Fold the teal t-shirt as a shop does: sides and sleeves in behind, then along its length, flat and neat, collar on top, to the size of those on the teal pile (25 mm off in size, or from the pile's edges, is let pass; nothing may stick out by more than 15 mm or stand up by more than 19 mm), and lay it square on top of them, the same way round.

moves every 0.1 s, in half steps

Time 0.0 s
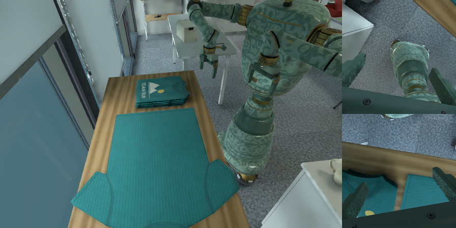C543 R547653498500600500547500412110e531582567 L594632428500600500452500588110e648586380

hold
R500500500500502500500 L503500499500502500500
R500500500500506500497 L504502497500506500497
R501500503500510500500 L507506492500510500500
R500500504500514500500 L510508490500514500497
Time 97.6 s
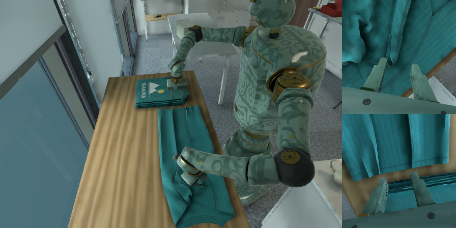C543 R502682476500600499401500487039e533611540 L526694351524595520572469562041e575612315

L498504495507500492500
L501506498
L503508502
L505514503
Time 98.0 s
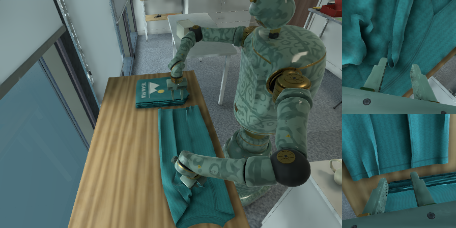C543 R502682476500600499401500487039e533611540 L526695351526594522571466561041e573613315

L507518504
L507520504
L506520506
L506516506
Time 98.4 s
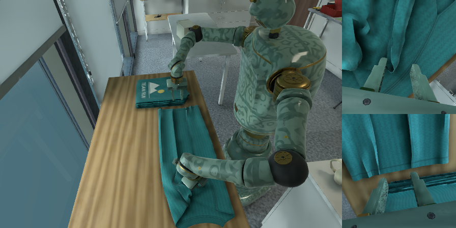C543 R502682476500600499401500487039e533611540 L527700352526594522571466561041e573615316

L505510503
L502504501
hold
hold
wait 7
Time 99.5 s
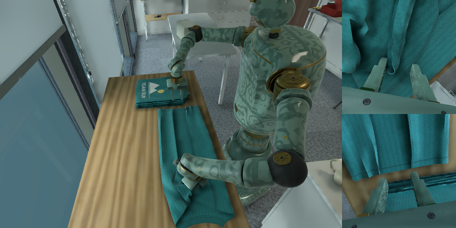C543 R502682476500600499401500487039e533611540 L527701352526594522572466561041e573615316

L502500501500500500493
L500502500500500500486
hold
L501500498500500500493
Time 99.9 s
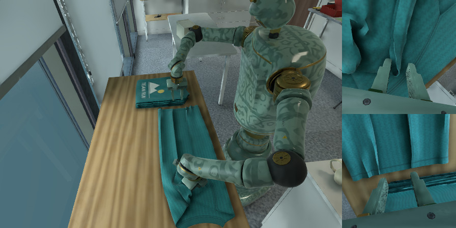C543 R502682476500600499401500487039e533611540 L527701352526594522571466561027e573615316

L501500498
L501502498500500500492
L501502498500500500493
L501500498500500500496
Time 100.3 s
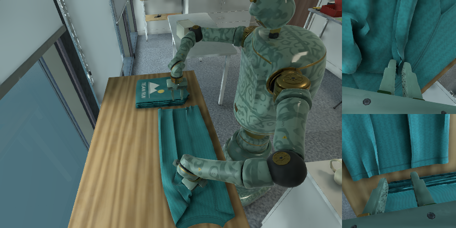C543 R502682476500600499401500487039e533611540 L527702352526594522571466561013e573615316

L501500498
L498502499500500500495
hold
L500500500
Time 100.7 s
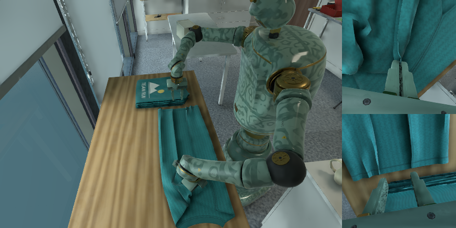C543 R502682476500600499401500487039e533611540 L527702352526594522571466561003e572616316

hold
hold
L501500498
hold
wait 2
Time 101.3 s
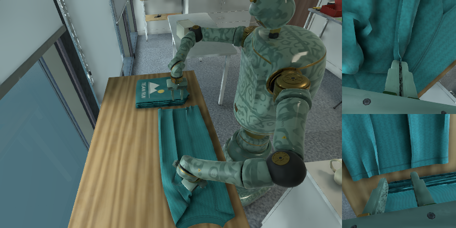C543 R502682476500600499401500487039e533611540 L527702352526594522571466561003e572616316

L502496501492502498500
L502492501486502497500
L499488502488502498500
L500482500488502500500
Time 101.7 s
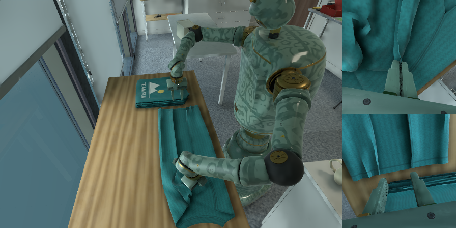C543 R502682476500600499401500487039e533611540 L527701352527595516571469562003e571615317

L500476500487502502500
L500472500486504501500
L500466500486504501500
L497462501483504502500
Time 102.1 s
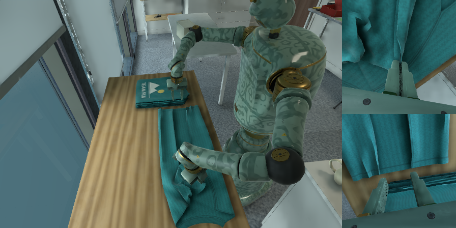C543 R502682476500600499401500487039e533611540 L527695352527596505573476564003e571613317

L494458499480506503500
L491454500477508503500
L489450499477510503500
L487450499477512503500
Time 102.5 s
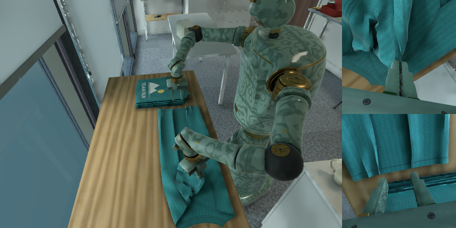C543 R502682476500600499401500487039e533611540 L525685351524597489577488562003e568609317

L483450497478512502500
L479452497478514502500e470472517
L476452498480514503500
L474454497479516504500
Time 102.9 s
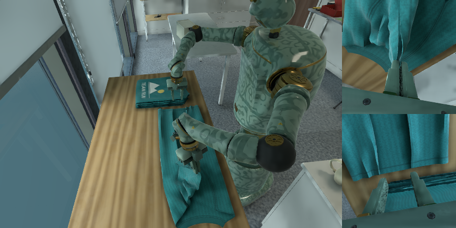C543 R502682476500600499401500487039e533610540 L521675351520594472583499556003e563604321

L471456495481516505500
L468456496482518504500
L463458496484518505500
L462460495484520505500
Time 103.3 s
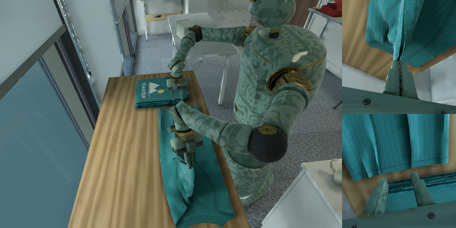C543 R502682476500600499401500487039e533611540 L514666350512590458589508544003e558599324

L460462494486522504500
L457464495488522505500
L456466494488522505500
L452468492488522505500
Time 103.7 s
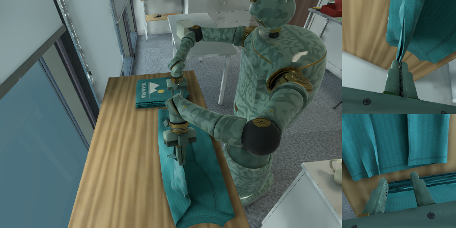C543 R502682476500600499401500487039e533611540 L505659349502586449595515529003e555597327

L449474492490522506500
L447482493492524507500
L447486493495522504500
L445490492497520501500
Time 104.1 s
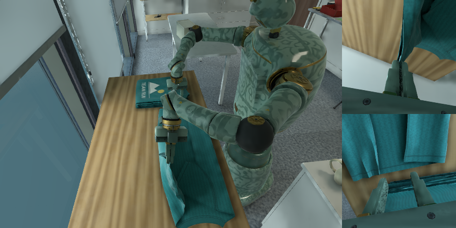C543 R502682476500600499401500487039e533611540 L495655347492583445597519514003e552597330

L445494492498520499500
L445496492499518497500
L445498492499518497500
L447502493502518497500
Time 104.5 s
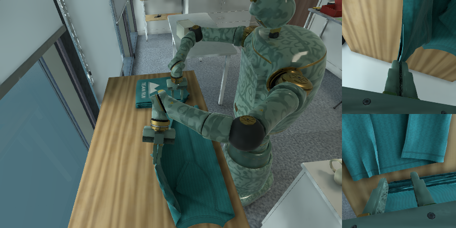C543 R502682476500600499401500487039e533611540 L481653346486583445599516499003e548600333

L451506493502516497500
L456506494504514497500
L462508495503512499500
L468508496503510499500
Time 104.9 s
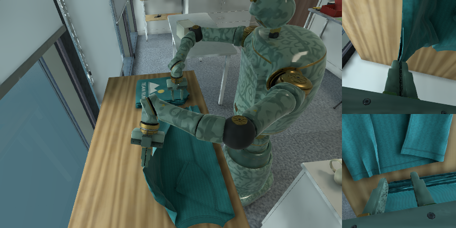C543 R502682476500600499401500487039e533611540 L472655344483584449598514490003e544603336

L474506497503508499500
L479506497503508499500
L485504498
L489502499500504500500
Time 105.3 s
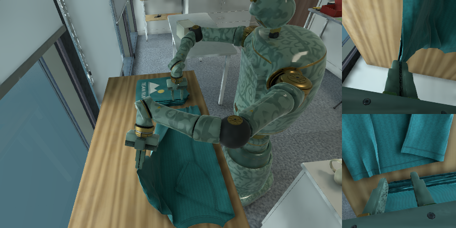C543 R502682476500600499401500487039e533611540 L467656344481585451598513485003e542605339

L496500500
hold
hold
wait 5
L506498501
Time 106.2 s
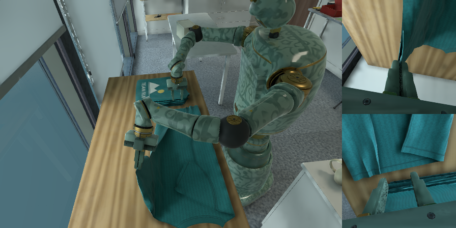C543 R502682476500600499401500487039e533611540 L466656344480585451598513484003e542605339

L513496501499498502500
L521494503499496506500
L530492503498494508500
L541492505498492508500
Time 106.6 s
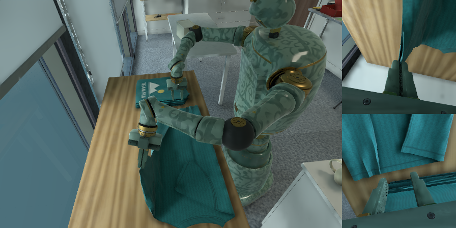C543 R502682476500600499401500487039e533611540 L470656344478584450598517486003e545604336

L546494507497492510500
L552496509496490511500
L558498507498488512500
L558502507498488512500
